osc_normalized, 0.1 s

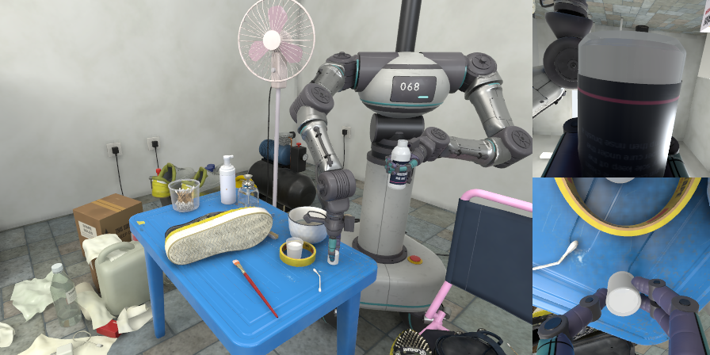R 396 -206 479, -3 3 -100, -98 17 4, 15, tips 0 -13 95, 8 13 96, -8 14 97. L 382 -100 683, 72 -67 -14, 68 73 0, 0, tips 0 -5 89, 8 5 90, -8 5 90. Camera 1055 -283 904, -93 -11 -35, -12 99 0

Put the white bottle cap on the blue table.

[0.000, -0.001, -0.011, 0.000, 0.000, 0.000, 1.00, 0.000, 0.000, 0.000, 0.000, 0.000, 0.000, 0.000, 0.000, 0.000, 0.000, 0.000, 0.000, 0.000, 0.000, 0.000, 1.00, 0.000, 0.000, 0.000, 0.000, 0.000, 0.000, 0.000, 0.000, 0.000]
